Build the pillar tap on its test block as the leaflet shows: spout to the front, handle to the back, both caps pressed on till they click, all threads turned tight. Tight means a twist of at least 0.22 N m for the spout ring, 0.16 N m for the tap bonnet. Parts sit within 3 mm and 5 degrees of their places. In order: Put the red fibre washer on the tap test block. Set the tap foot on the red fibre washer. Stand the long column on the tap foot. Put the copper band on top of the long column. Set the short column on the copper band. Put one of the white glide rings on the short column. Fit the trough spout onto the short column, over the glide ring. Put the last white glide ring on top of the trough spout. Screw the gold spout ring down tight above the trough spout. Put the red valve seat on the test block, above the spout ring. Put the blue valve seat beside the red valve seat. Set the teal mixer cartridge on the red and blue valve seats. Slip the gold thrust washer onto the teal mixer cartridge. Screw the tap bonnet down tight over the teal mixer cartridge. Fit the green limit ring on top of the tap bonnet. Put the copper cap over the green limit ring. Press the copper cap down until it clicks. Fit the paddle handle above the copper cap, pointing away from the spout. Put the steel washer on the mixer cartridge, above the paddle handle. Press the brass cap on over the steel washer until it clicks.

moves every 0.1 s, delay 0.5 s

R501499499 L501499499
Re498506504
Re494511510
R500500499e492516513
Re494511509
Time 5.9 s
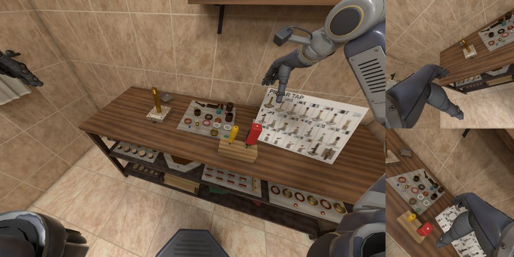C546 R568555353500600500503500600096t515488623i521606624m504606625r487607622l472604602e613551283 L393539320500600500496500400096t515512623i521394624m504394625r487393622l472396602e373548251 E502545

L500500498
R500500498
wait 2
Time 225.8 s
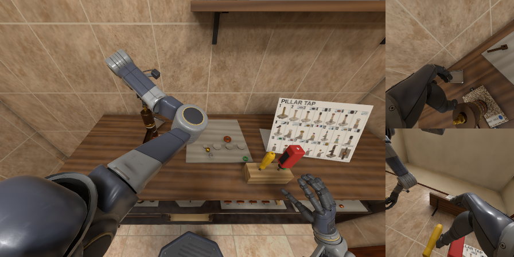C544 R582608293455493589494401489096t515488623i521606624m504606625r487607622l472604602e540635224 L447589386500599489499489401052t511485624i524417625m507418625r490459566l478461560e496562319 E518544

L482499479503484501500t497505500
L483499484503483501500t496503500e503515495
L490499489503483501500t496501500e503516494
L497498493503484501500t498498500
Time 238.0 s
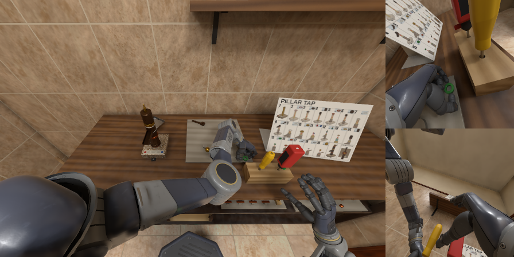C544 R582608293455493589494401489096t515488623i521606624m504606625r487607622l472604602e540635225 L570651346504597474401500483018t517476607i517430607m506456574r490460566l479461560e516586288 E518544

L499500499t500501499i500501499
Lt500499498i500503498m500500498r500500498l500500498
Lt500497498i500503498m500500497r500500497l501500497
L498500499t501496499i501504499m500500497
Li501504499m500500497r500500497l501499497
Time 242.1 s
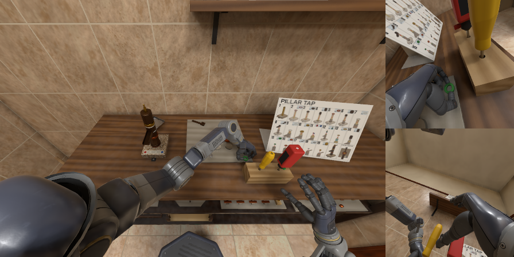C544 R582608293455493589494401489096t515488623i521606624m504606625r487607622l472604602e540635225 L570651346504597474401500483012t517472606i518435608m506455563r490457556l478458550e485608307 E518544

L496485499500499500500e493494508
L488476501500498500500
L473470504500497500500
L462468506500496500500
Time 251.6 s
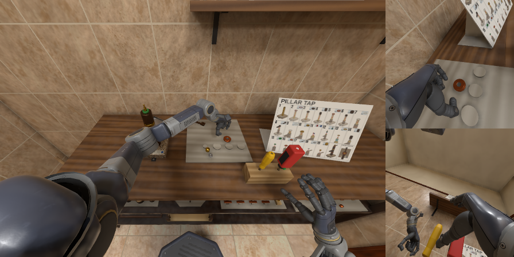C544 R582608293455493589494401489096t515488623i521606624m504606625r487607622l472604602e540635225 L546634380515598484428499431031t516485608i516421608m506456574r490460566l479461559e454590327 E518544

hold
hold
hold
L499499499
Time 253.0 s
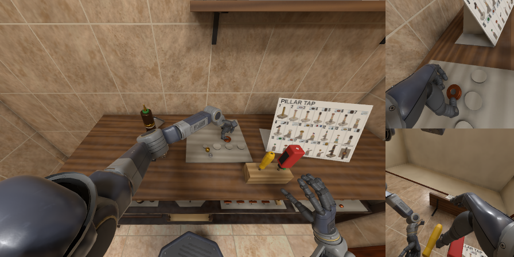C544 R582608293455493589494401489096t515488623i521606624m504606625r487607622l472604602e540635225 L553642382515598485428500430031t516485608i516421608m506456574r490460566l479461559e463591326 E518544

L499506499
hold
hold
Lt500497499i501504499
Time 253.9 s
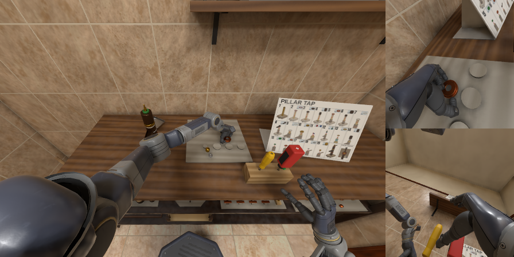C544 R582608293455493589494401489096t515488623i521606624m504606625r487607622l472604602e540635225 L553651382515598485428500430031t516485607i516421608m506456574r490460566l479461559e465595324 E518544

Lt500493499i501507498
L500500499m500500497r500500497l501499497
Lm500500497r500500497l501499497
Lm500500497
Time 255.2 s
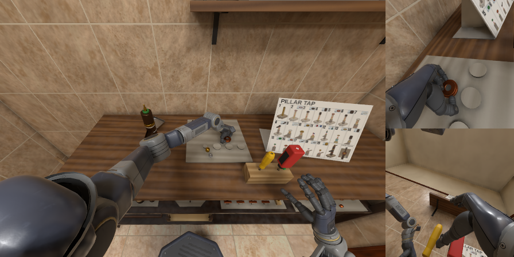C544 R582608293455493589494401489096t515488623i521606624m504606625r487607622l472604602e540635225 L553651381514598485428500430026t516482606i516425607m506456566r490460558l479460553e465595324 E518544

L474461496
L463463495r500498499e463494504
L457468494500499500500e460496501
L455470494e460498497
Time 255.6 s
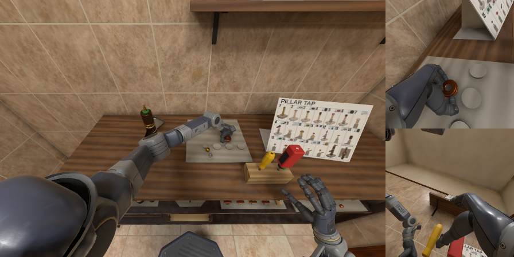C544 R582608293455493589494401489096t515488623i521606624m504606625r487607622l472604602e540635224 L553648381514598485428500430026t516481607i516425607m506456564r490459557l479459552e464594324 E518544

L455471493e464498496
L456471493499500500500e466496494
L456470494e468495493
L455470494499499500500e469494492
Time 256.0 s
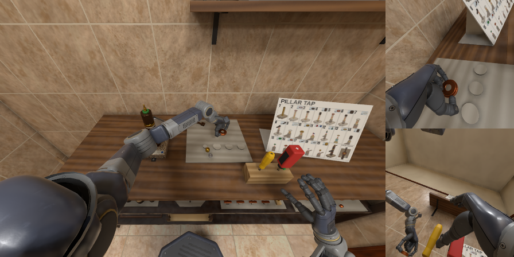C544 R582609293455493589494401489096t515488623i521606624m504606625r487607622l472604602e540635225 L540633380515598486429500430026t516481607i516425607m506455563r490457556l478458551e451592326 E518544

L455471494e471494491
L455470494e473492491
L456470494e473490490
L456470494500499501500
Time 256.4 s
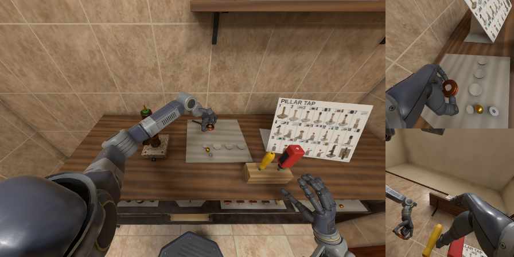C544 R582608293455493589494401489096t515488623i521606624m504606625r487607622l472604602e540635225 L521620378515598486429501429026t516481607i516425607m506455563r490457556l478458551e434591324 E518544

L455470494
L456470494
L456471494
L456471494499500500500e480487489
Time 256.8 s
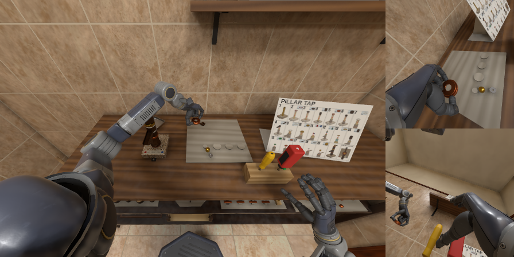C544 R582608293455493589494401489096t515488623i521606624m504606625r487607622l472604602e540635225 L501607375515598486430500428026t516481607i516425607m506455563r490457556l478458551e421589320 E518544

L456471494499499500500e480486488
L456470493500499500500e482485489
L457470493e484485489
L459472494e487484491
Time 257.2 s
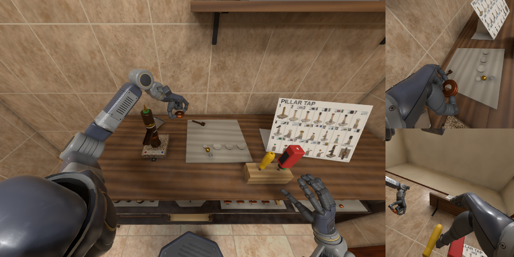C544 R582608293455493589494401489096t515488623i521606624m504606625r487607622l472604602e540635225 L482595373515598486431500428026t516481607i516425607m506455563r490457556l478458551e410585315 E518544

L462475495e489485492
L473488496500499500500
L485502497
L495505498
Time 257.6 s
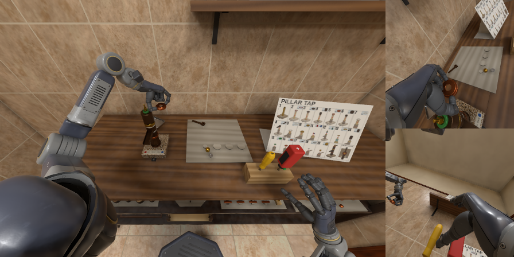C544 R582608293455493589494401489096t515488623i521606624m504606625r487607622l472604602e540635225 L462582371516598486432501427026t516481607i516425607m506455563r490457556l478458551e401579310 E518544

L499501499
hold
hold
hold
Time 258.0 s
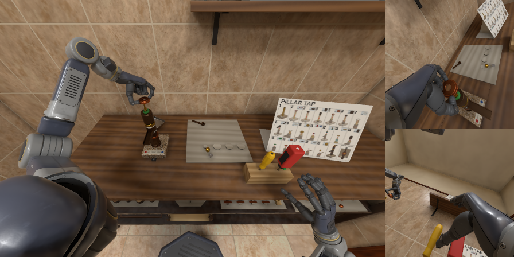C544 R582608293455493589494401489096t515488623i521606624m504606625r487607622l472604602e541635225 L448575370516598487433501426026t516481607i516425607m506455563r490457556l478458551e396574306 E518544

hold
L501499498
L502499498
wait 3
L501502498499500500500
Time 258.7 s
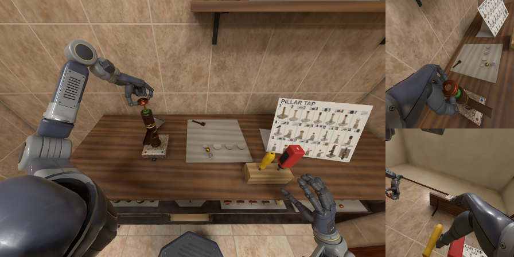C544 R582608293455493589494401489096t515488623i521606624m504606625r487607622l472604602e541635225 L447576370516598486433501426026t516481607i516425607m506455563r490457556l478458551e396575305 E518544

L501504498498500500500
L501507498
L501509498
L500511498
L500512498
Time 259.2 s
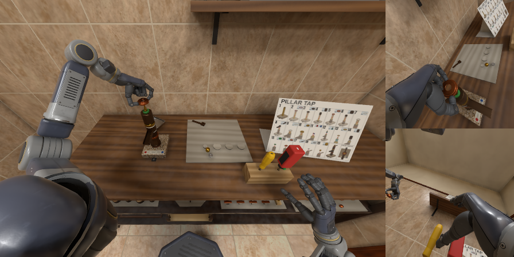C544 R582608293455493589494401489096t515488623i521606624m504606625r487607622l472604602e540635225 L447576369516598486433500426026t516481607i516425607m506455563r490457556l478458551e396575305 E518544

L501512499
L501511499
L501510499
L500509499
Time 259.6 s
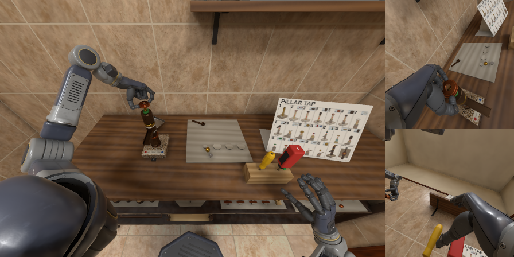C544 R582608293455493589494401489096t515488623i521606624m504606625r487607622l472604602e540635225 L447580369516598485433499426026t516481607i516425607m506455563r490457556l478458551e396577304 E518544

L500505498
hold
hold
hold
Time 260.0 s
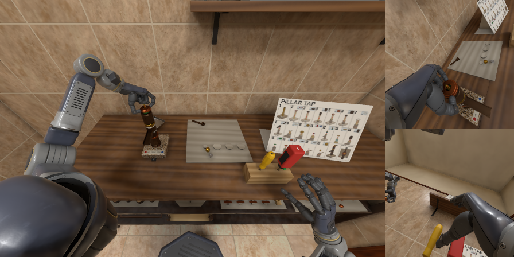C544 R582608293455493589494401489096t515488623i521606624m504606625r487607622l472604602e540635225 L447586369516598484433499426026t516481607i516425607m506455563r490457556l478458551e396581303 E518544

L501499499t500497499i500503499
Lt500499500i500501500
L501498499t499501500i500499500
L501497499t499503501i500497500e498495500
L501493499i500498500
L500489498
L500492498m500501503r500501502l500501501
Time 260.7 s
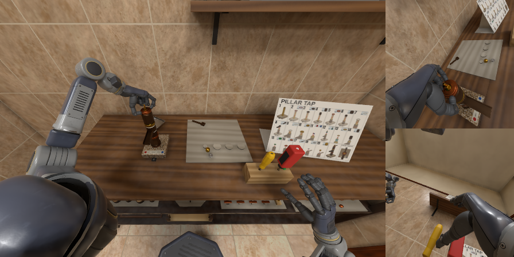C544 R582608293455493589494401489096t515488623i521606624m504606625r487607622l472604602e541635225 L447588369516598485433499426027t516482607i516424607m506455563r490457556l478458551e396583302 E518544

Lm500500506r500504504l501503503
L501499499m500500506r500501505l501502505
Lm500500506r500501503
Lt501497499i500504500m500501506r500500507l500500506
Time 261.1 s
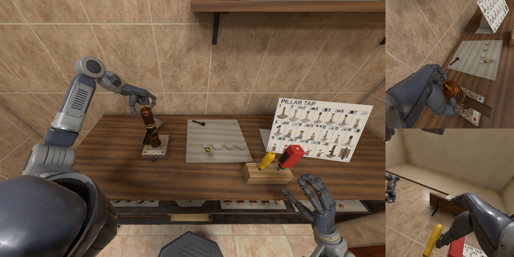C544 R582608293455493589494401489096t515488623i521606624m504606625r487607622l472604602e541635225 L447586369516598485433499426031t515484608i516422607m506455563r490457556l478458551e396581302 E518544

Lt501490499i500505500
Lt501491499i500505500
Lt501496499i501505500r500500501
Li500505500
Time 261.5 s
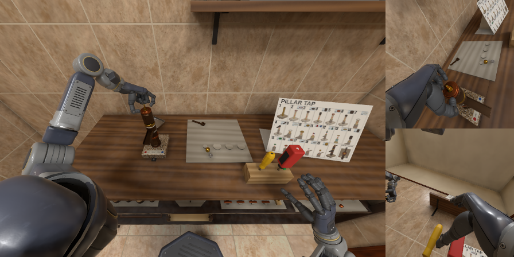C544 R582608293455493589494401489096t515488623i521606624m504606625r487607622l472604602e541635225 L447584369516598485433499426031t515484608i516422607m506456569r490459560l479461555e396580303 E518544

Lt500501500i500504500
Li500502500
Li500501500
L500502498t500497499i500504499m500500498r500500498l500500498
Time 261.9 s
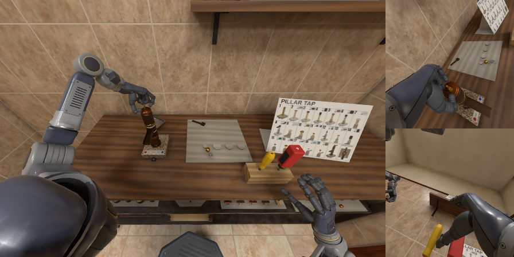C544 R582608293455493589494401489096t515488623i521606624m504606625r487607622l472604602e540635225 L447584369516598485433499426019t516476607i517427607m506457574r490460566l478461560e396580303 E518544

L500505499t500499500i500501500m500499500r500500499l501500500
L501506499t500497499i500503499m500500499r500500499l501500499
L501507499t500499501i499498501m500500501r500500501l500500501
Lt500499501
Li499497502m500500501
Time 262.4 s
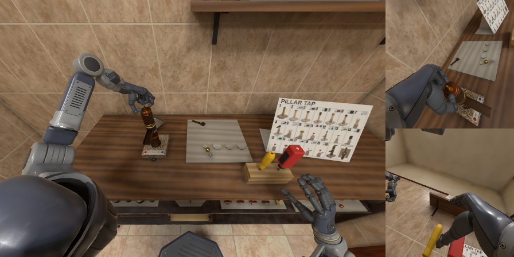C544 R582608293455493589494401489096t515488623i521606624m504606625r487607622l472604602e540635225 L447584369516598485433499426018t517477606i517431608m506457574r490460566l478461560e396580303 E518544

L501506500t500501502
Li499497502
Lt500501503
Li499496503
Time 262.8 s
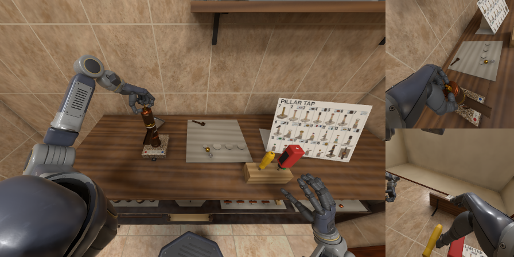C544 R582608293455493589494401489096t515488623i521606624m504606625r487607622l472604602e541635225 L447585370516598485433500426014t517474605i517433606m506456573r490460565l479461559e396582303 E518544

Lt500502503
Li499496503
Li499495503
hold
Lt500503503
L500499500500500500500i499494503
L501493502
L503489506
L507488518t500499499i500501499
L510491531t500498498i501504498
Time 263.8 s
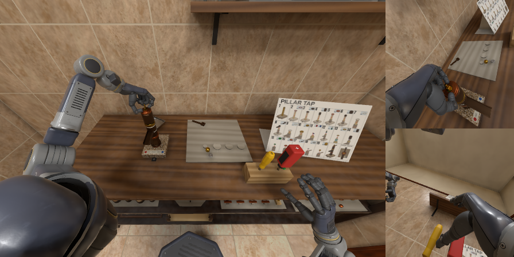C544 R582608294455493589494401489096t515488623i521606624m504606625r487607622l472604602e541635225 L447585370516598485433500426014t517474606i517433607m506457574r490460566l478461560e396581303 E518544

L512496539
L512499541e521480524
L512499540
L511498538
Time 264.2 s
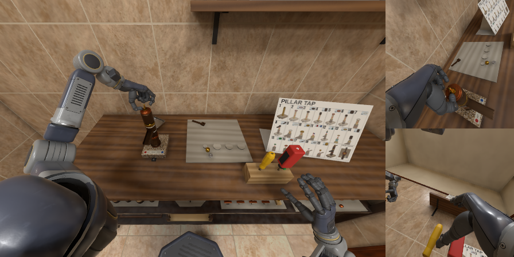C544 R582608293455493589494401489096t515488623i521606624m504606625r487607622l472604602e541635224 L448582372516598485433500426020t517477609i516427610m506456574r490460566l478461560e397579304 E518544

L510499531
L507499522
L504499511
hold
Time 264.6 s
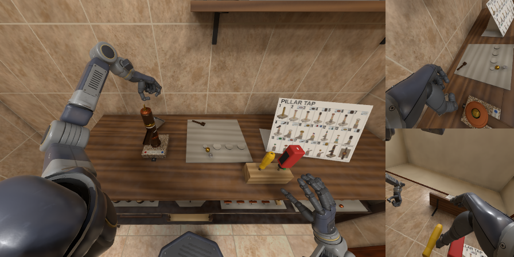C544 R582608293455493589494401489096t515488623i521606624m504606625r487607622l472604602e540635224 L453581389516597484432499426016t517475607i517431608m506456574r490460566l478461560e405571315 E518544

hold
hold
B500500499
B500501490
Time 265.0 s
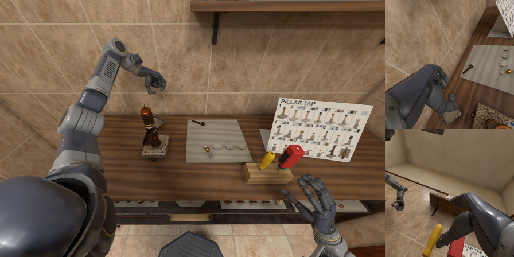C544 R582608293455493589494401489096t515488623i521606624m504606625r487607622l472604602e540635224 L456581401516597484432499426016t517475607i517431608m506456574r490460566l478461560e416564323 E518544

B499501474
L501499499 B498502458
B498503446
B498503439
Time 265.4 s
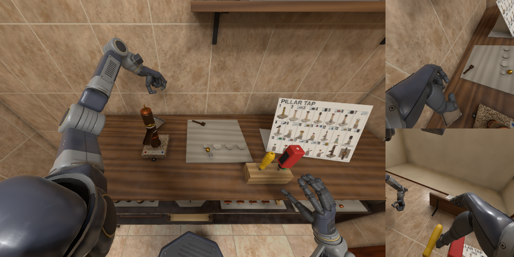C544 R582608293455493589494401489096t515488623i521606624m504606625r487607622l472604602e540635225 L456581402516598485433500426016t517475607i517431608m506456574r490460566l478461560e417564324 E518544

B498503438
B498503443
B498503453
B499502468
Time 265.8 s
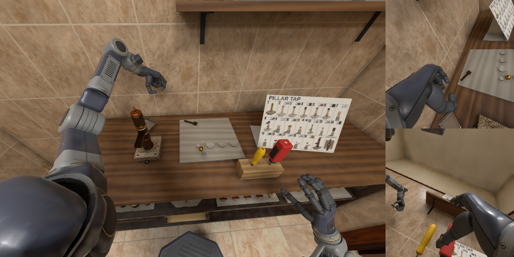C544 R582608293455493589494401489096t515488623i521606624m504606625r487607622l472604602e541635225 L456581402516598485433500426016t517475607i517431608m506456574r490460566l478461560e415564322 E518544

B500500486
hold
hold
hold
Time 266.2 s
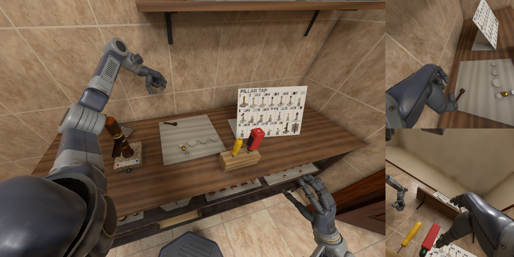C544 R582608293455493589494401489096t515488623i521606624m504606625r487607622l472604602e540635225 L456581402516598485433500426016t517475607i517431608m506456574r490460566l478461560e415563322 E518544

hold
L500503499500496500500t500501500
L500508500500492499500
L500512501501487499500
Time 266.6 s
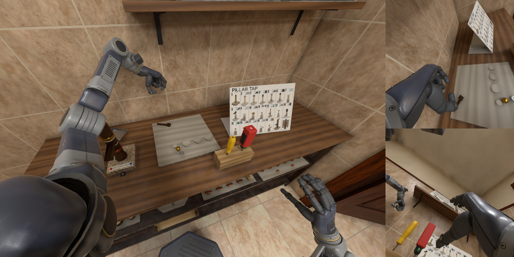C544 R582608293455493589494401489096t515488623i521606624m504606625r487607622l472604602e540635225 L456581402516598485433500426016t517475607i517431608m506456574r490460566l478461560e417563324 E518544

L501515502501484498500
L501517502501482498500
L501518502501481498500
L501517502501482498500
